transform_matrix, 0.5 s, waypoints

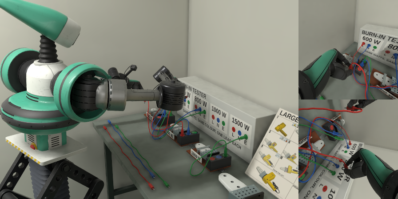R 674 -111 1007, 62 -45 -64, 49 86 -13, 1, tips 13 35 125, 16 59 126, 7 44 68, -10 41 60, -22 41 54. L 611 97 974, 33 -47 -82, -85 -53 -4, 2, tips 13 -34 124, 16 -57 126, 7 -44 68, -10 -41 61, -21 -40 55. Base. Camera -564 -1080 1559, 68 65 -34, 69 -72 -2
right matrix: -0.617 0.486 0.620 0.674 0.230 0.864 -0.449 -0.111 -0.753 -0.134 -0.644 1.007; gripper: 0.001; thumb: 0.013 0.035 0.125; index: 0.016 0.059 0.126; middle: 0.007 0.044 0.068; ring: -0.010 0.041 0.060; little: -0.022 0.041 0.054
left matrix: 0.413 -0.847 0.334 0.611 -0.708 -0.529 -0.467 0.097 0.572 -0.044 -0.819 0.974; gripper: 0.002; thumb: 0.013 -0.034 0.124; index: 0.016 -0.057 0.126; middle: 0.007 -0.044 0.068; ring: -0.010 -0.041 0.061; little: -0.021 -0.040 0.055
base: 0.000 0.000 0.000

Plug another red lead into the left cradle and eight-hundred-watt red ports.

right matrix: -0.614 0.486 0.622 0.672 0.229 0.864 -0.449 -0.110 -0.755 -0.133 -0.642 1.009; gripper: 0.000; thumb: 0.014 0.041 0.123; index: 0.017 0.054 0.124; middle: 0.007 0.044 0.067; little: -0.021 0.041 0.054
left matrix: 0.412 -0.847 0.336 0.609 -0.708 -0.530 -0.467 0.098 0.574 -0.046 -0.818 0.975; gripper: 0.000; thumb: 0.014 -0.041 0.123; index: 0.017 -0.051 0.124; ring: -0.010 -0.041 0.060; little: -0.021 -0.041 0.054
base: 0.025 -0.008 0.027
